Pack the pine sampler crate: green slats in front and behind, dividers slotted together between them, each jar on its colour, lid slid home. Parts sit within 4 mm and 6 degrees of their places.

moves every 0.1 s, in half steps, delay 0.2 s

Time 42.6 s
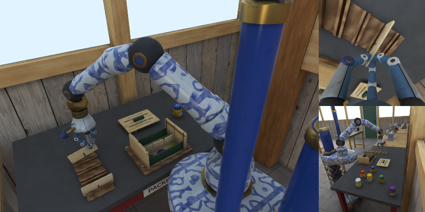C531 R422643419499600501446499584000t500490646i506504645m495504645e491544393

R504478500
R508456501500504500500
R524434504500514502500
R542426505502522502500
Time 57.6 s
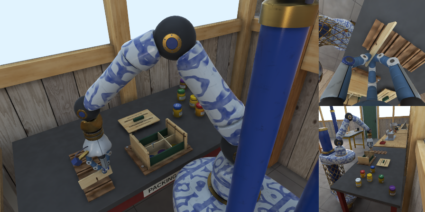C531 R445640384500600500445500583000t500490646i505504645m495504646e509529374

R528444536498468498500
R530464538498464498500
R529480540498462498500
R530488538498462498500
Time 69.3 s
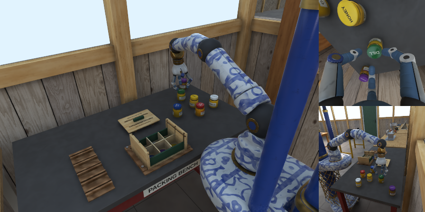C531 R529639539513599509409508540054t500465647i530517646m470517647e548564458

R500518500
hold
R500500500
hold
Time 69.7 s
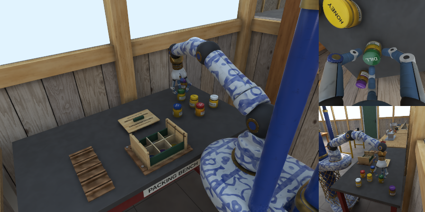C531 R528646539513599509409509540054t500465647i530517646m470517647e547567459

Rt500503500i498499500m502499500
Rt500506500i493496500m504498500
R500500500i491495500
Rt500506500i496498500m504498500
Rt500505500i496498500m504497500
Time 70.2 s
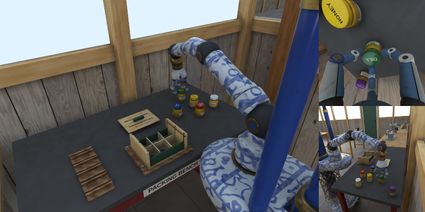C531 R528646539513599509409509540047t500469647i527516647m472516647e547566459

Rt500500499i501500500m504497500
Rt500502499i498499500m501499500
R500502500t500510496i489493495m510494496
Rt500517494i481489491m517490492
Rt500520492i478487488m521488489
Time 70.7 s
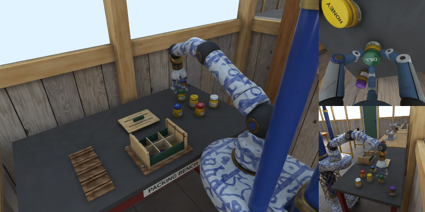C531 R528646539513599509409509540041t500471647i524514647m475514647e547567459

R500496500t500516494i483489492m517491492
R500482500t500514495i484489493m516491493
R500464500m515491493
R500456500i484489492m515490493
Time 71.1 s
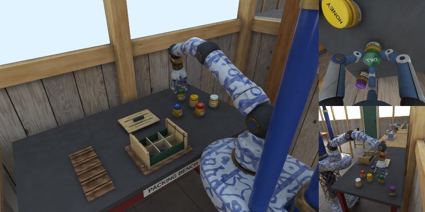C531 R528646539513599508409509540038t500473646i523514646m477514646e547567459

R500458500i483489492
R500474500m516490493
Rm515490493
R502498498i484489492
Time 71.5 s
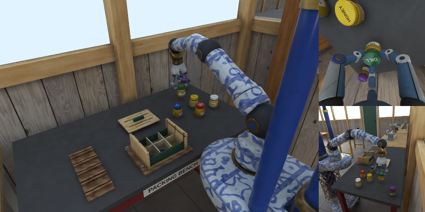C531 R528638539513599509409508540038t500473646i523514646m477514646e548564459

hold
hold
R500476498
R500452496
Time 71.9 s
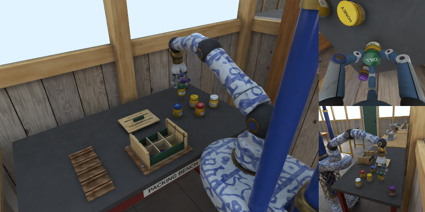C531 R528637539513599509409509540038t500473646i523514646m477514646e548564458

R499424488
R497410478
R487424447
R479450418
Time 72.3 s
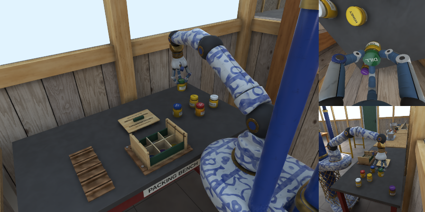C531 R528626537513599509409508540038t500473646i523514646m477514646e549560457

R473474398
R471490394
R471498392
R471498392
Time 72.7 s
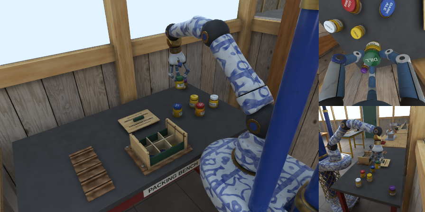C531 R523617520513599509409508541038t500473646i523514646m477514646e549544444

R471498392t500513495i485489492m514490493
R469498394
R469498394496500502500
R471498394
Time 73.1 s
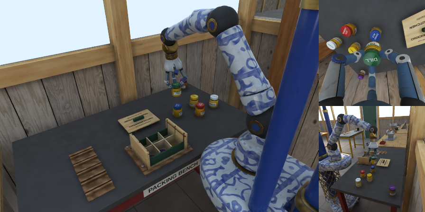C531 R517617498513599509409508541038t500473646i523514646m477514646e550532428

R471498394t500514495i484488492
R469498394
R469498394
R469498394
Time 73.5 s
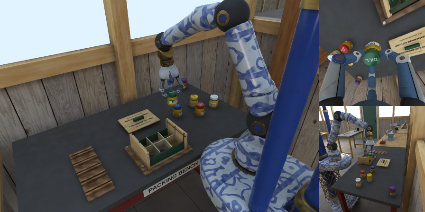C531 R510617476512599509409507540038t500473646i523513646m477514646e553525416

R471498394
R473502396
R478518412
R482536433
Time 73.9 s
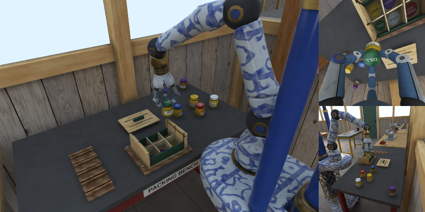C531 R504618453512599508409508541038t500473647i523513646m477514646e556521406

R490550463
R499552490
R504544502498498502500
R504534502
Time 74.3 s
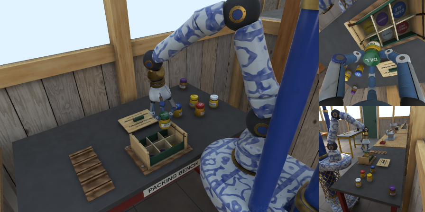C531 R501626442512599508409508541038t500473647i523513646m477514646e554521403

R502516500
hold
hold
hold
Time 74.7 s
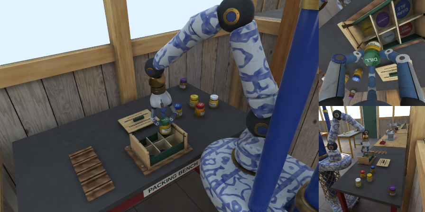C531 R501632442511599507408507540038t500473647i523513646m477514646e552523405

hold
R504502502
R506504502498500500500
R506508502
R504514502
R502522502
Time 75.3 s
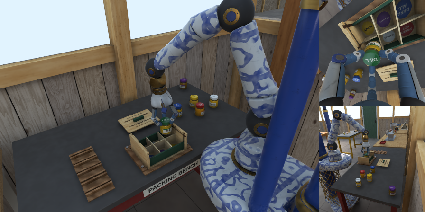C531 R502633442511599507409508540038t500473647i523513646m477514646e552523406

R500530500
R500536500
R500538498i485488492m513490494
R500530500
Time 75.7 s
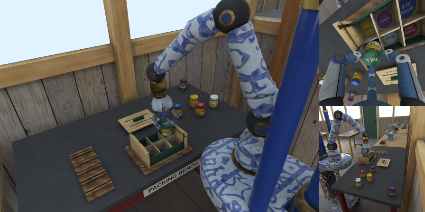C531 R502638443511599506409508540038t500473647i523513646m477514646e549524407

R500520500
hold
R500502500
hold
